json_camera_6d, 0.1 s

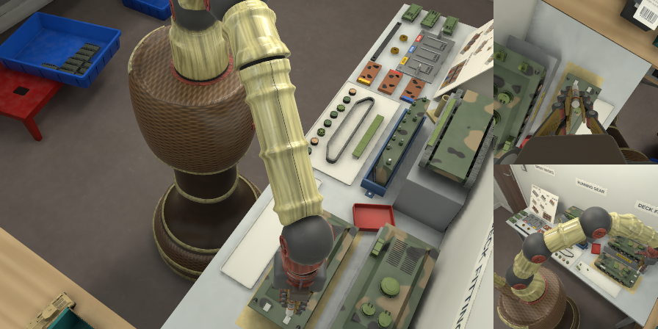R 94 283 909, 0 60 80, -100 -6 4, 14. Base. Camera 1089, 0 -59 -80
{"arm": {"position": [0.094, 0.283, 0.909], "rotation": [-0.070, 0.798, -0.598, -0.998, -0.059, 0.039], "gripper": 0.014}, "base": [0.000, 0.000, 0.000]}

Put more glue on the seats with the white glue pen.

{"arm": {"position": [0.093, 0.286, 0.914], "rotation": [-0.070, 0.799, -0.598, -0.998, -0.059, 0.039], "gripper": 0.012}, "base": [0.000, 0.000, 0.000]}
